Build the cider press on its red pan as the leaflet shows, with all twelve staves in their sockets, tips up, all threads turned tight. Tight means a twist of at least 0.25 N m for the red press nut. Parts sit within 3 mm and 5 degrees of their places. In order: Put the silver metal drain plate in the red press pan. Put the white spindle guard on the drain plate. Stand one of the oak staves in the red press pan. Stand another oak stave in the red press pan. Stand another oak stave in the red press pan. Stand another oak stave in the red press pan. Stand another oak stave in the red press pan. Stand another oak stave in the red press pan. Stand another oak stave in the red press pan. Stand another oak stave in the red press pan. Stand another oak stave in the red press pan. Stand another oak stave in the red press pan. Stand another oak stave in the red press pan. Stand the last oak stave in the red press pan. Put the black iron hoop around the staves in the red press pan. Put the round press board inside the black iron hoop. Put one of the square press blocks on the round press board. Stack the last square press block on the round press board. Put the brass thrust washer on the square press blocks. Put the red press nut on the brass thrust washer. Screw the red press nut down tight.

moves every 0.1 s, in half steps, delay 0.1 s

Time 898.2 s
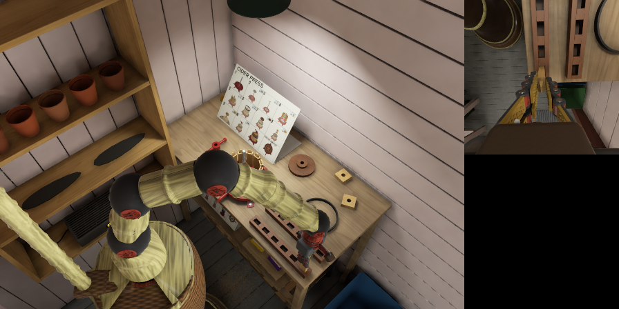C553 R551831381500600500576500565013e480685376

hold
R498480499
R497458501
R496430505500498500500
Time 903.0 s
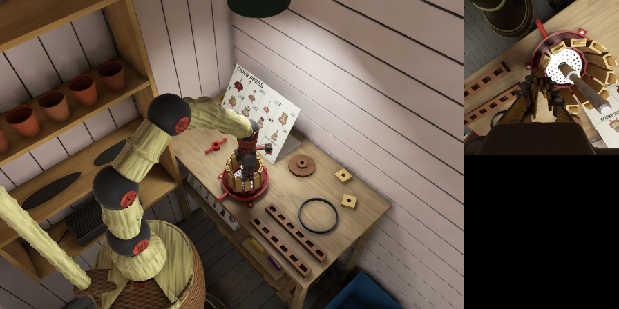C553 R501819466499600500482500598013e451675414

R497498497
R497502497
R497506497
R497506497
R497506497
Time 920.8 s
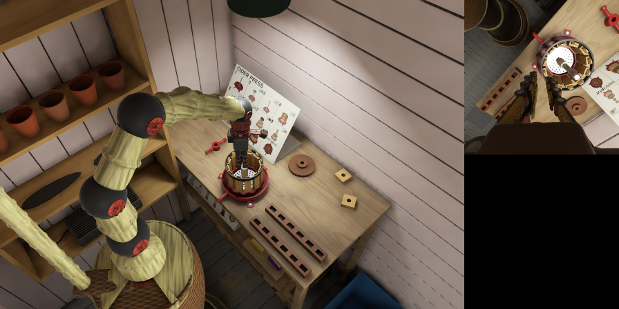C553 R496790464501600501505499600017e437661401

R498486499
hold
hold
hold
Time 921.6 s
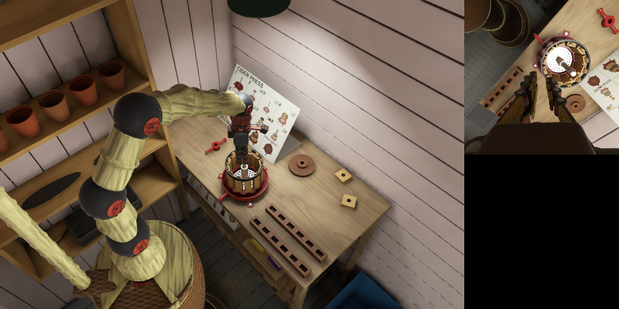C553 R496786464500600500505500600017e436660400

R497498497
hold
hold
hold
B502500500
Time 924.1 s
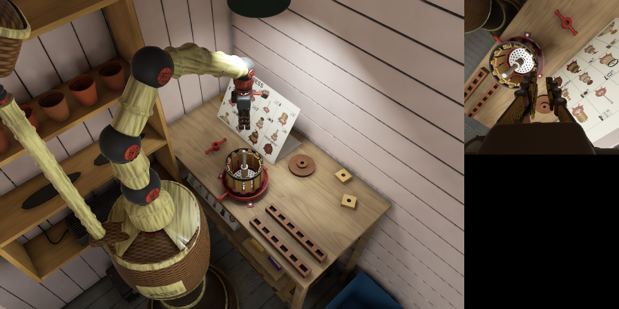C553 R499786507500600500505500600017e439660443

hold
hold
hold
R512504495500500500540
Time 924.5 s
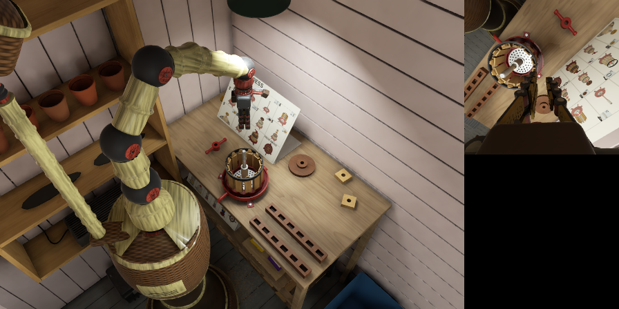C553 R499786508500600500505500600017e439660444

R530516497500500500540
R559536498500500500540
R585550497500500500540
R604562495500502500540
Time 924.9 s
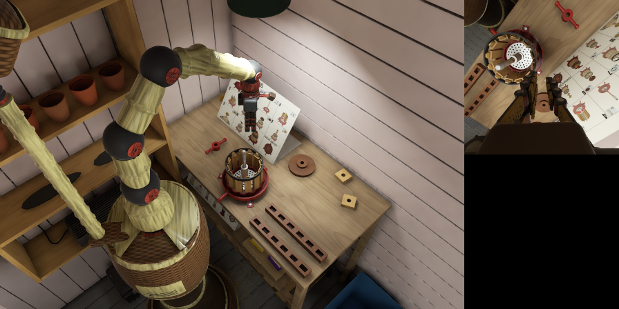C553 R508791507500600500505500600017e444663447

R613566494501502498540
R614568492503502499540
R611566493
R613566494
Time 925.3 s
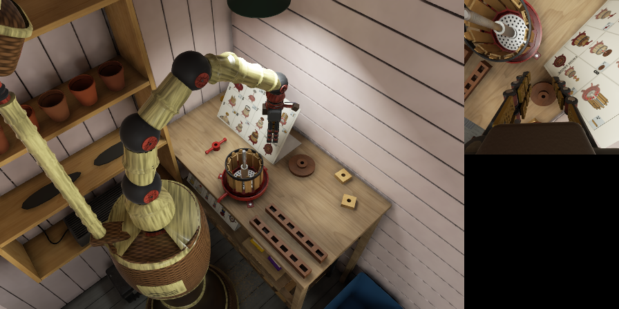C553 R531805506498600500507500600047e462673454

R613568496
R609576494
R600584494501502496500
R577596495
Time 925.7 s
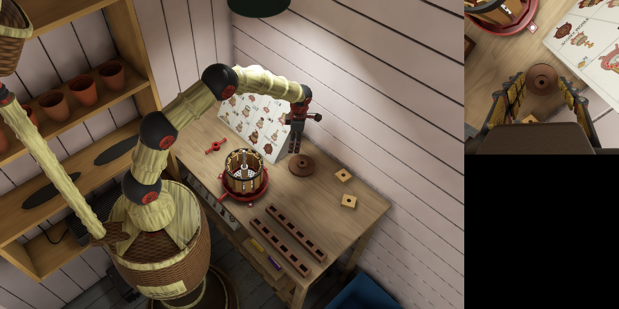C553 R554820505498600500507500600066e480689459

R554598496
R526586496
R511562497
R501536498
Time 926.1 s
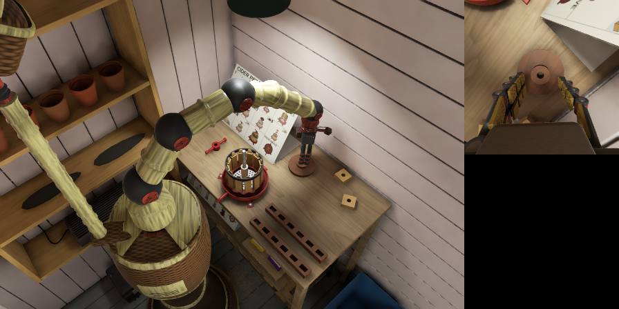C553 R564840505499600500508500600066e492705462

R497518497
hold
R499498497
hold
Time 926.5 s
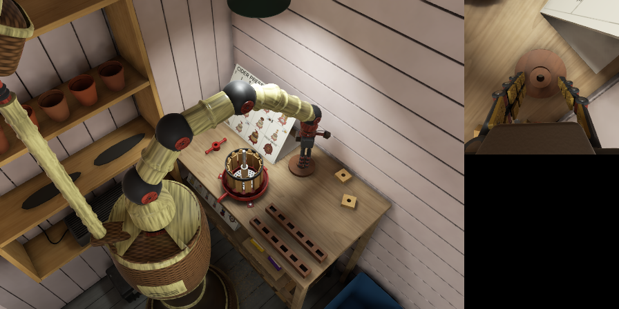C553 R564844505500600500507500600066e493709463

hold
hold
hold
R498496499
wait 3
R497508495
R496522492500500500460
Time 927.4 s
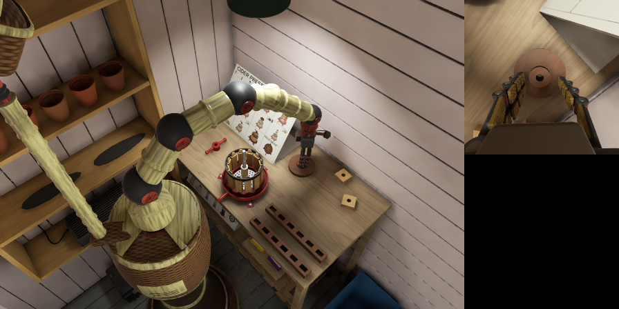C553 R564844505500600500507500600066e493709463

R494534492498500499460
R495530494500500500460
R497518497
hold
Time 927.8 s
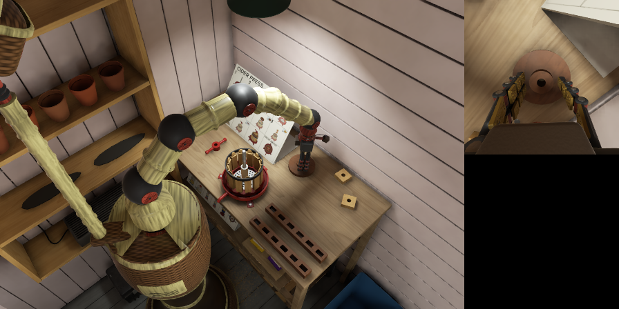C553 R564850504500600500507500600063e495713464

R497496497501500498460
R497496497501500498460
R497496497500500500490
R499496497500500500490
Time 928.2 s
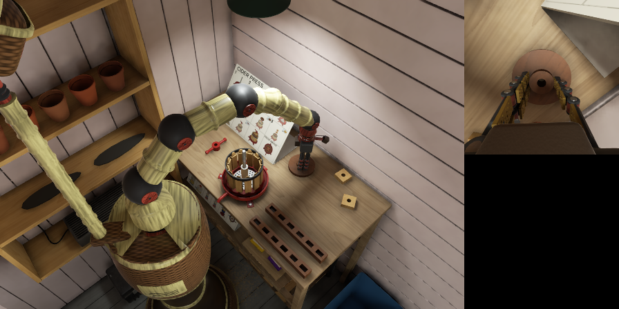C553 R564851504500600500507500600047e495713464

R499496497500500500490
hold
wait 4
R497480497
R499458497
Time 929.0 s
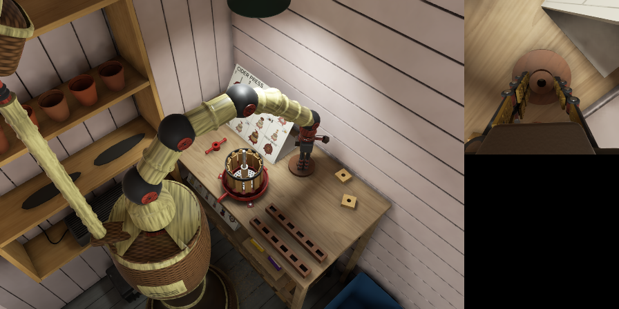C553 R564851504500600500507500600047e495713464

R500422500
R496394499
R490370497
R483362493
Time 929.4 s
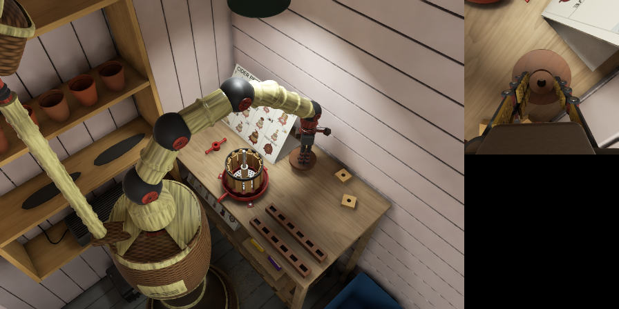C553 R564835504501600500507500600047e491704462

R462368486
R438382476
R412400468499502502500
R394416463
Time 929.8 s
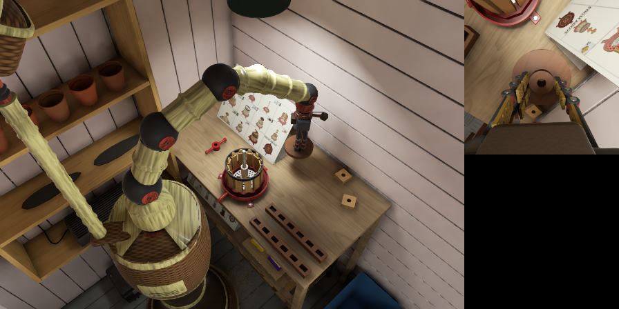C553 R555811501501600500508500600047e480687456

R383428459
R381432458
R383432459499502504500
R383434459
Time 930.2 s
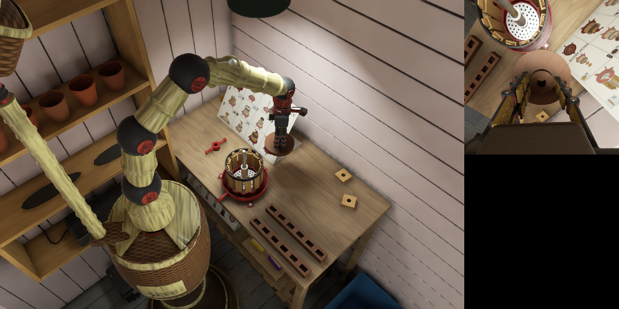C553 R532797494502600501508499600047e461670447

R383436459499502504500
R385438460497502501500
R398452464
R415474469
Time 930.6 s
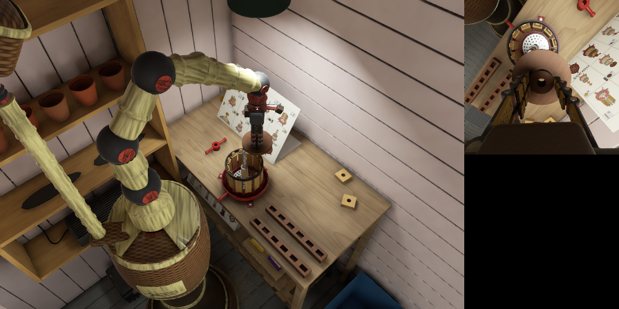C553 R509785487502600500510500599047e441659436

R443506480
R470528488
R489532494
R497520497
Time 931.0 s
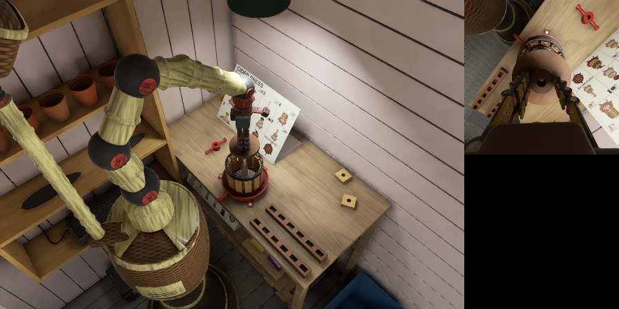C553 R499787484501600500510500599047e433656431

R497506497502502501500
hold
hold
hold
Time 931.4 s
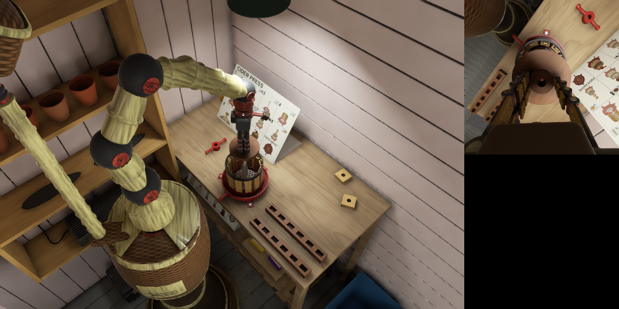C553 R499789484500600500511500599047e434657432

hold
hold
hold
R499496497
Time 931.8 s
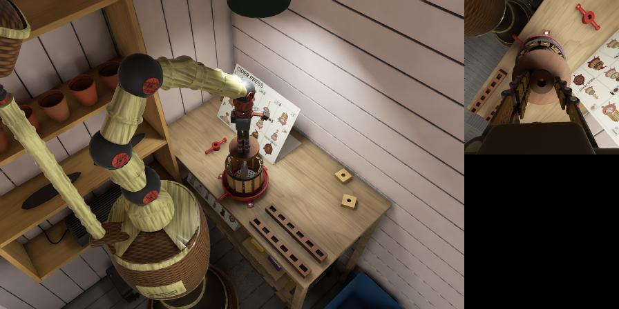C553 R499789484500600500511500599047e434657432

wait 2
R497500495
R496506492
R494514492
R495522494
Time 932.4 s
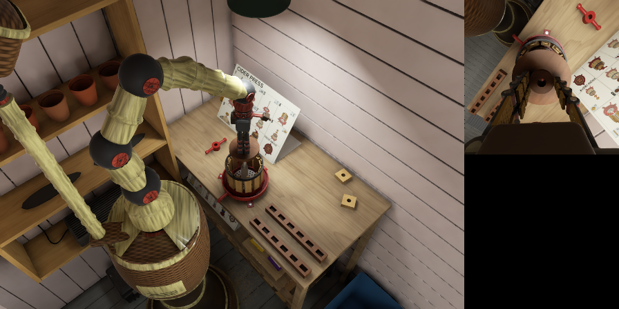C553 R498791484500600500511500599047e434657432

R497538497
R499554497
R499566497
R499570497
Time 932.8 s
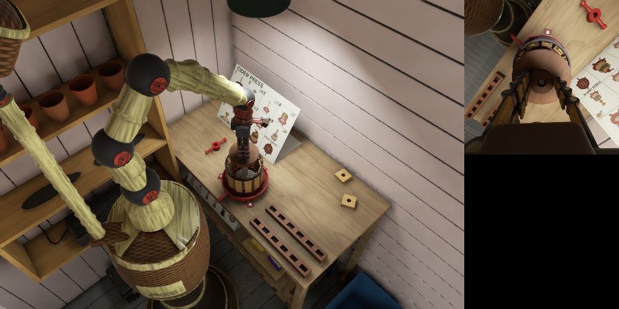C553 R498800483500600500511500599047e438660435

R499572497
R499566497
R499550497
R497532497501500498514
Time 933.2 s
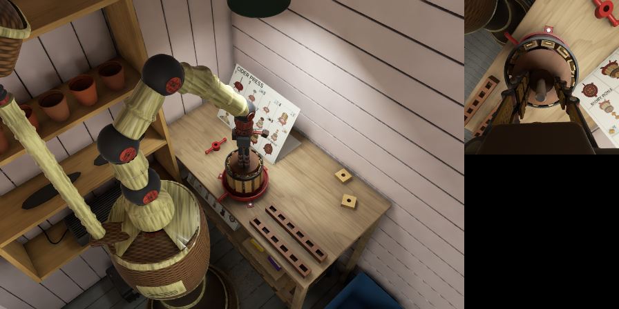C553 R498815484499600500511500599047e446665441

R497512497
hold
hold
R499496497
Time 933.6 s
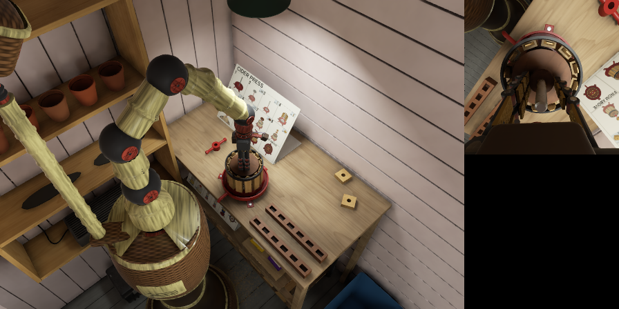C553 R498818484500600500511500599048e448667443

R499498497
hold
hold
hold
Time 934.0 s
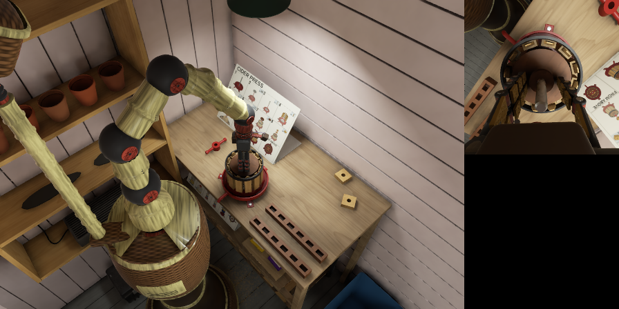C553 R498818484500600500511500599061e448667443

hold
hold
hold
R497496497
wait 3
R499480497
R499460497
R499426497
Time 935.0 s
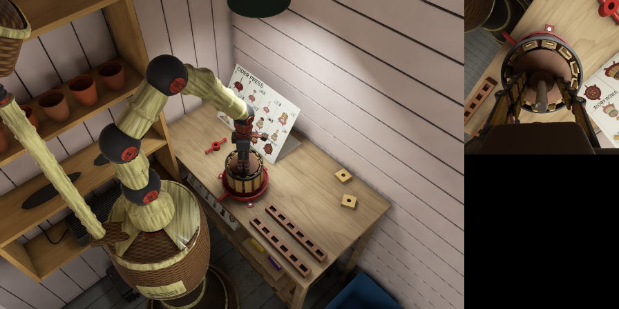C553 R498817483500600500511500599061e447667443

R497404497
R499390497
R501398498499500502513
R511426499500506500500
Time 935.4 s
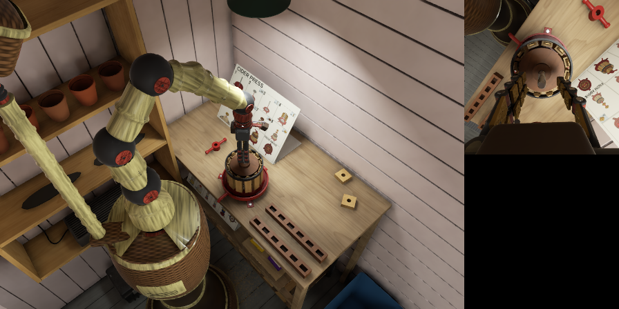C553 R498800483501600500511500599061e438660435

R525462501500516500500
R550500501500532500500
R577526503503548499500
R599544504503562497500
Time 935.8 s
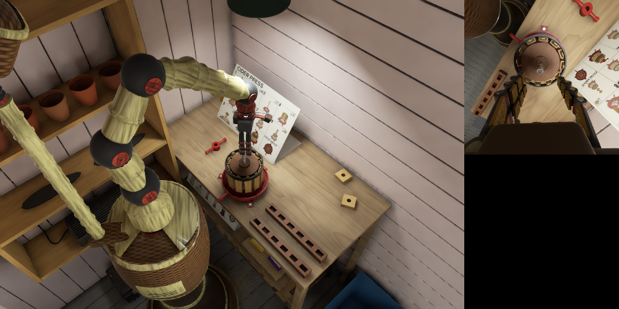C553 R503791484501600501522499598065e437658434

R611552506504572495500
R618554506506578494500
R618554504506578494500
R616554503508578494500
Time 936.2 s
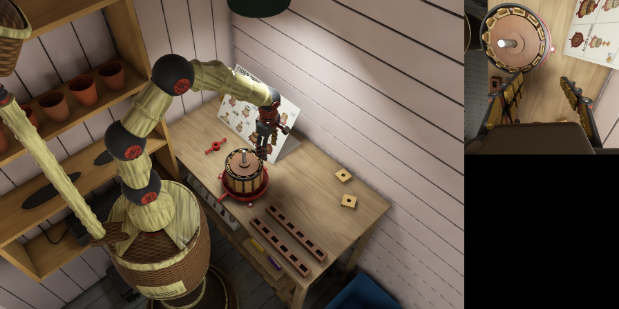C553 R525802485503600502564496576074e454666441

R618556504508578494500
R620554506510578495500
R620554506510578495500
R620554506510578495500
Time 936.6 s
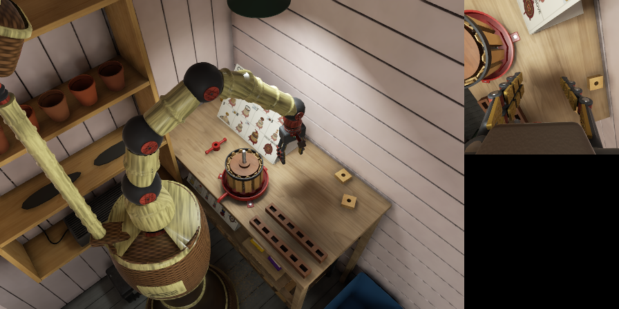C553 R549813486506600505595492531074e473678446

R618556506512578495500
R620554506512576495500
R618554506513576498500
R620554506513576498500
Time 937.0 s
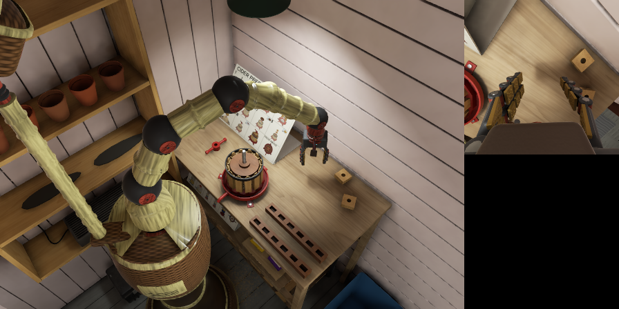C553 R574825487511599507597491477074e489693448

R618554506515576498500
R610550505515572498500
R597544503513564498500
R566540502509546497500
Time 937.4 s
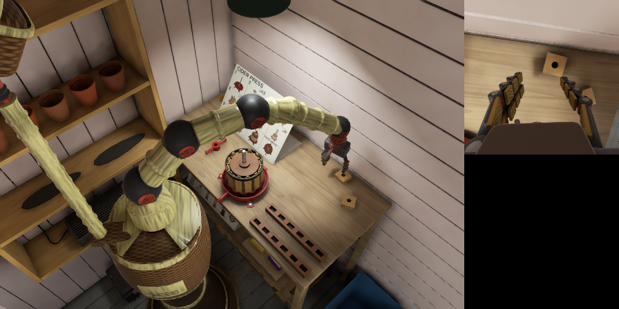C553 R598836488514599510573497431074e504713449

R537536501507526498500
R513526500503512497500
R503514499
R498504499
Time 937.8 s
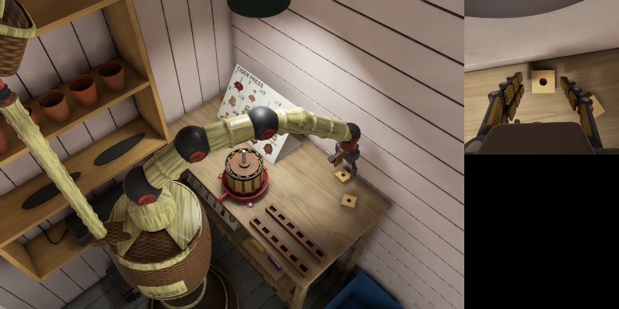C553 R608845488516598511555500416074e510725450

hold
hold
hold
R496512492
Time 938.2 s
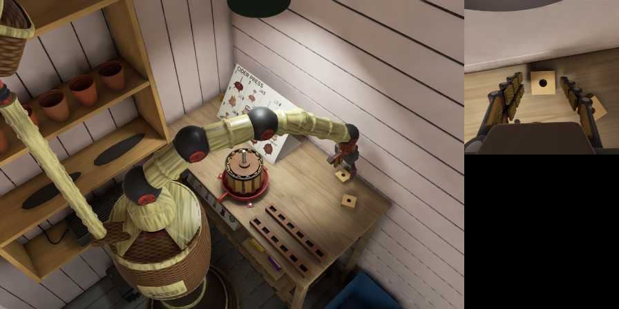C553 R608846488517598511555500416074e510725450

R495528490503498499460
R493542489502498501460
R496538492500500500460
R497522497500500500500
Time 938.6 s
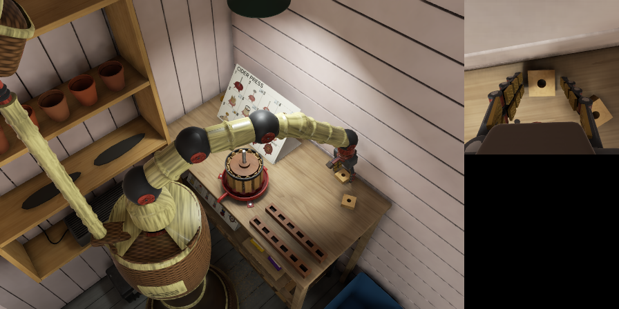C553 R608852487517598512555500417073e511728449

R496504499501500498460
R497494497501500498460
R497494497500500500460
R499496497500500500490
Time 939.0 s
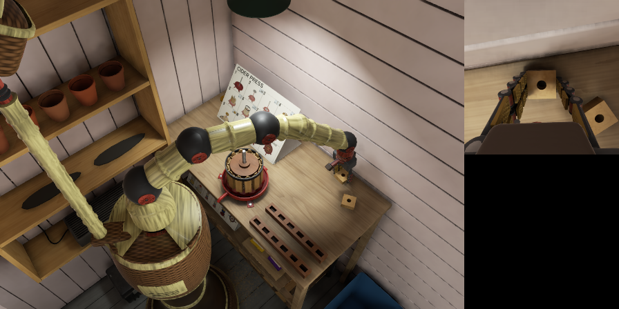C553 R608854487517598512555500417053e511730450

R499496497500500500490
R497498497500500500490
hold
hold
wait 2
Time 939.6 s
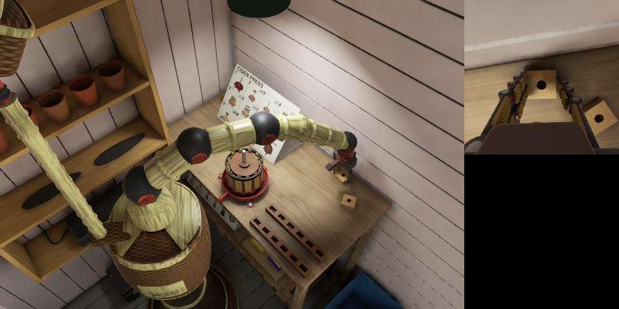C553 R608854487517598511555500417053e511731450

R496480499
R492460498500502500500
R478430497500508500500
R453412496499516502500
R420410494499528504500
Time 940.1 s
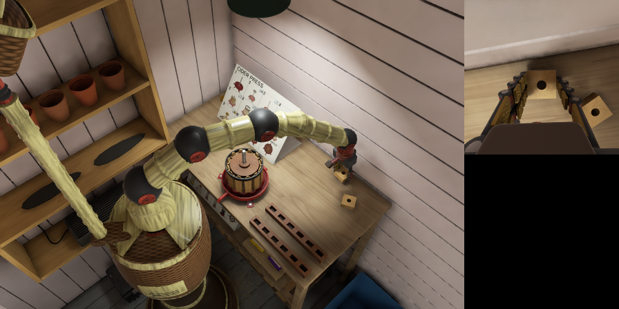C553 R606848487518598511553500415053e509724449

R395420492498538506500
R383428493498544508500
R381430492498546508500
R382432490498546506500
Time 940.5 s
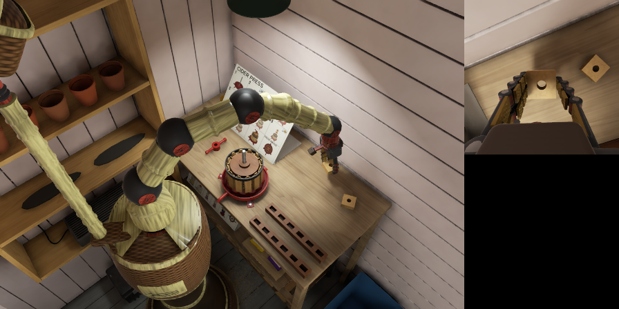C553 R588832486518598507532501405053e496702449

R382432490498546506500
R382430490498546506500
R381430492496546505500
R381430492497546503500
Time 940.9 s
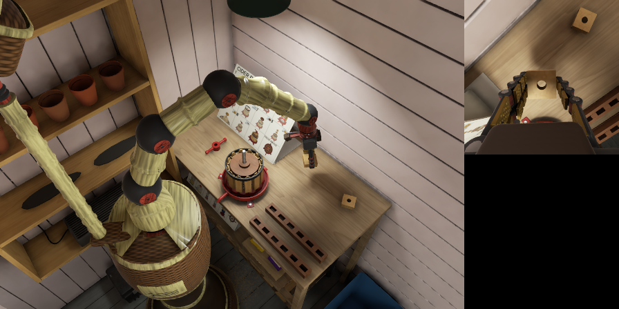C553 R564819486517598501501501400053e479684448

R379432491497546503500
R381432492497544501500
R381430492497544501500
R382430490497546501500
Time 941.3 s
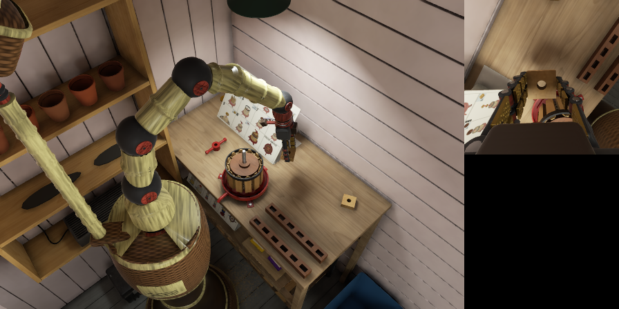C553 R540806485517598495470500405053e461671445

R380430489497546501500
R382432490496546499500
R387436492496544499500
R399454494496538499500
